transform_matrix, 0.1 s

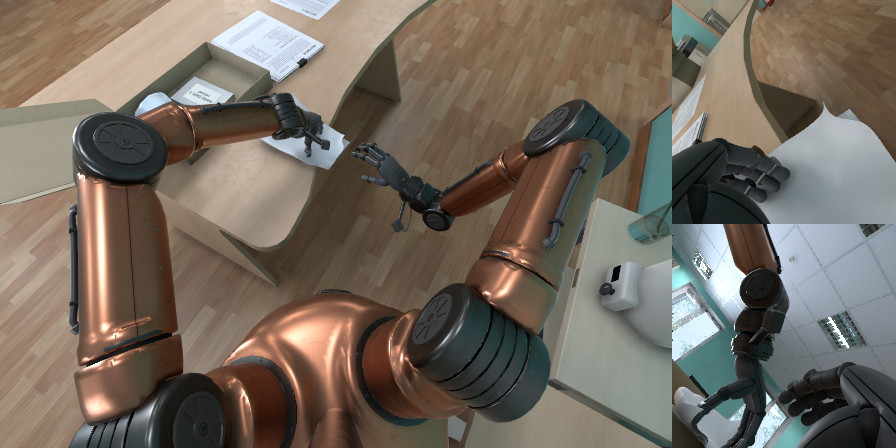R 468 -195 787, 71 57 -43, 33 27 91, 66, tips 12 0 105, 18 79 105, 3 79 105, -10 80 102. L 592 -105 762, 2 -1 -100, -84 55 -2, 65, tips 13 -1 104, 17 -79 105, 4 -78 105, -11 -79 102. Camera 40 -16 1401, 43 -12 -90, -26 -97 0
right matrix: -0.626 0.330 0.707 0.468 0.780 0.269 0.565 -0.195 -0.003 0.905 -0.425 0.787; gripper: 0.066; thumb: 0.012 0.000 0.105; index: 0.018 0.079 0.105; middle: 0.003 0.079 0.105; ring: -0.010 0.080 0.102
left matrix: -0.548 -0.836 0.016 0.592 -0.837 0.548 -0.009 -0.105 -0.001 -0.018 -1.000 0.762; gripper: 0.065; thumb: 0.013 -0.001 0.104; index: 0.017 -0.079 0.105; middle: 0.004 -0.078 0.105; ring: -0.011 -0.079 0.102

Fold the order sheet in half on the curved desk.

right matrix: -0.626 0.330 0.706 0.469 0.779 0.269 0.566 -0.195 -0.003 0.905 -0.426 0.787; thumb: 0.013 0.000 0.105; ring: -0.010 0.079 0.102
left matrix: -0.610 -0.792 0.019 0.595 -0.792 0.610 -0.012 -0.100 -0.002 -0.022 -1.000 0.759; gripper: 0.063; thumb: 0.013 -0.002 0.104; ring: -0.010 -0.079 0.102
